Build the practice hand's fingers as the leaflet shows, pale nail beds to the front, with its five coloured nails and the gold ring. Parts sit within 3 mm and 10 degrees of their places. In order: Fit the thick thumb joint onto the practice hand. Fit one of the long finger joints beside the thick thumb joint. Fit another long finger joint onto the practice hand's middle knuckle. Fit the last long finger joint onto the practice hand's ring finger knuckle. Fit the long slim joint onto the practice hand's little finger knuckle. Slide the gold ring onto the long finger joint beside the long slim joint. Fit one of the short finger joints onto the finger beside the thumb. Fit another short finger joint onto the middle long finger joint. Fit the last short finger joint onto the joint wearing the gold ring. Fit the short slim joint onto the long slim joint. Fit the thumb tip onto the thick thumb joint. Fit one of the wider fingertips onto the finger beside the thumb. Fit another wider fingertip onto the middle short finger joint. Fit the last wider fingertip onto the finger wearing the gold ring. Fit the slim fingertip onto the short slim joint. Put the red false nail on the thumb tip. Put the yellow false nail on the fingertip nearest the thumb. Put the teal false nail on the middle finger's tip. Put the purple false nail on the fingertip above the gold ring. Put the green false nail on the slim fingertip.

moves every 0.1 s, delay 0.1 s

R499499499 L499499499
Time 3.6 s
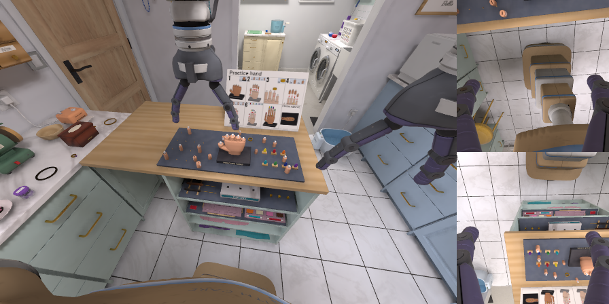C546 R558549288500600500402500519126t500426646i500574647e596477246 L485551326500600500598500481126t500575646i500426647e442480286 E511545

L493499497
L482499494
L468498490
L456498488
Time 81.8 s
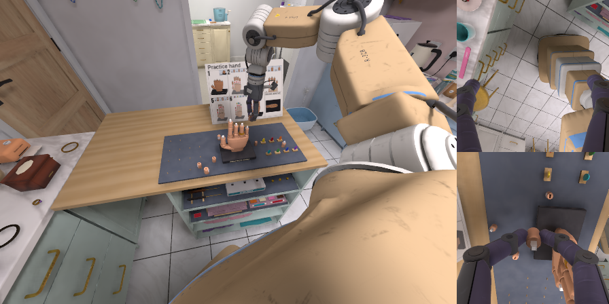C549 R520590383500600501521501402011t500487645i500514646e557510343 L396549235500600500576500565126t500575646i500426647e399481180 E460548

R473470466e487474489
R476478469e486481491
R478485474e486485492
R486497482499501500500e490493496
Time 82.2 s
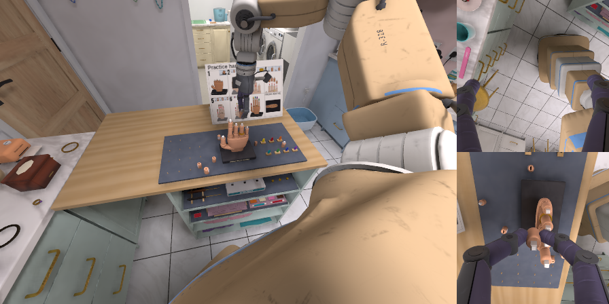C549 R509580370500600501519501402011t500487645i500514646e553500339 L396549235500600500576500565126t500575646i500426647e399482181 E460548

R492504489
R497505495
R500501498
hold
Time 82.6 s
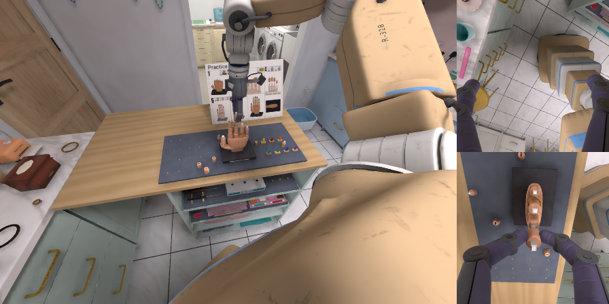C549 R506581367500600500519500402011t500487645i500514646e552500339 L396549235500600500576500565126t500575646i500426647e399481180 E460548

hold
hold
R501501499
R502504499
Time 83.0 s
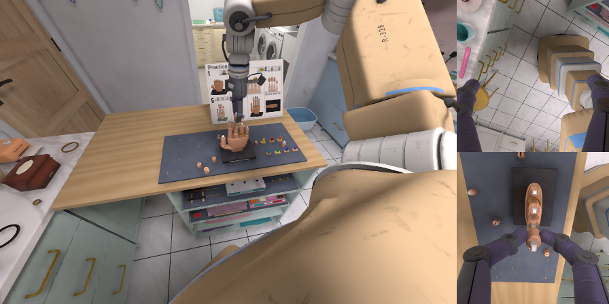C549 R506581367500600500519500402011t500487645i500514646e552501339 L396549235500600500576500565126t500575646i500426647e399482180 E460548

R502505498
R501505498
R500505499
R500505499
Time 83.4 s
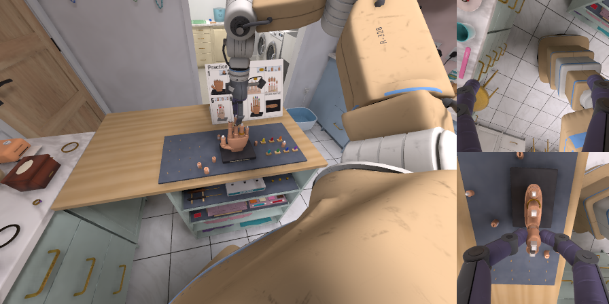C549 R506584366500600500519500402011t500487645i500514646e553502340 L396549235500600500576500565126t500575646i500426647e399482180 E460548

R501504499
R501504499
R501503499
hold
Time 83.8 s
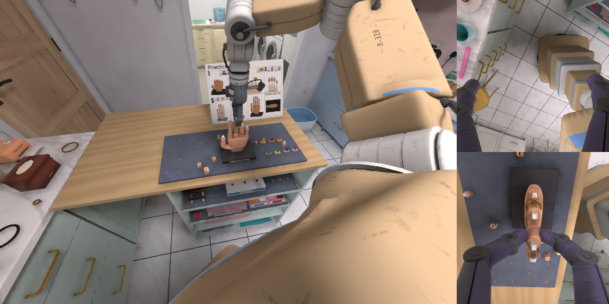C549 R507586367500600500519500402011t500487645i500514646e553503340 L396549235500600500576500565126t500575646i500426647e399482180 E460548

hold
Rt500509496i500486494
Rt500503499i500494498
Rt500499500i500501500
Rt500497500i500503500
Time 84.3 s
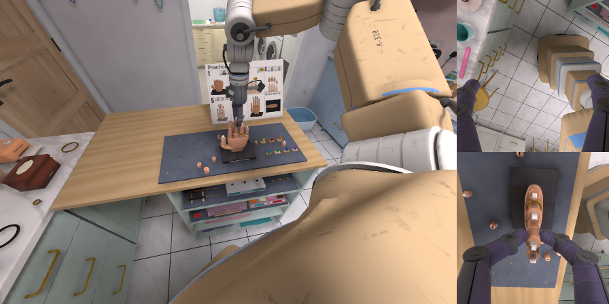C549 R507586367500600500519500402013t500485645i500515646e553503340 L396549235500600500576500565126t500575646i500426647e399482181 E460548

Rt500496500i500505500
Rt500489500i500511500
Ri500509500
hold
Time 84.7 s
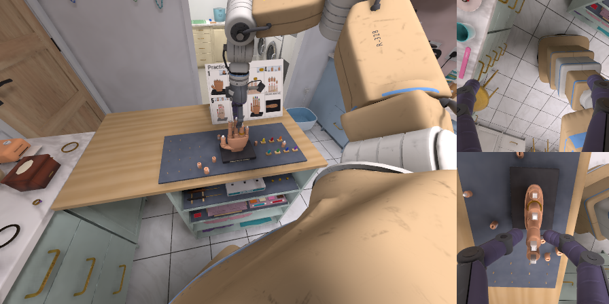C549 R507586367500600500519500402032t500475645i500524646e553503340 L396549235500600500576500565126t500575646i500426647e399482180 E460548

hold
hold
R501498499t500500501
R502492499
R506487499500501500500
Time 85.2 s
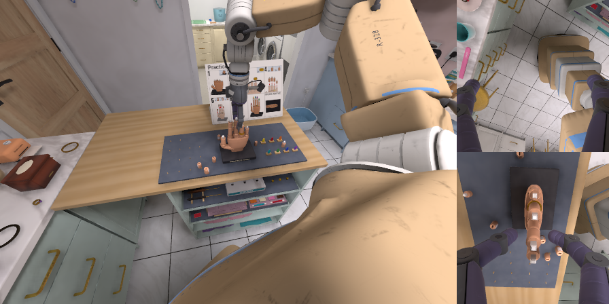C549 R507585367500600500519500402036t500473646i500526646e553503340 L396549235500600500576500565126t500575646i500426647e399481180 E460548

R520494502500509500500
R536506505500519500500
R545514507500527500500
R547516507500531500500
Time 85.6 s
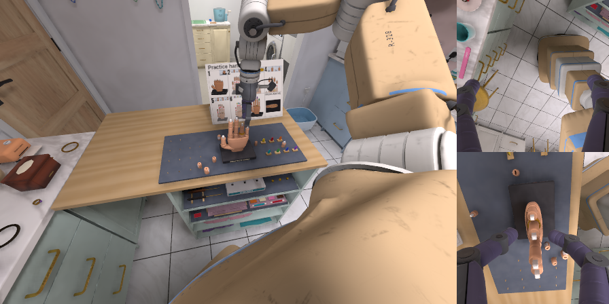C549 R519587369500600500495500400036t500474646i500526646e564506341 L396549235500600500576500565126t500575646i500426647e399482180 E460548

R547517507500533500500
R545518507500533499500
R542518506500532499500e526516497
R542519506500533499500
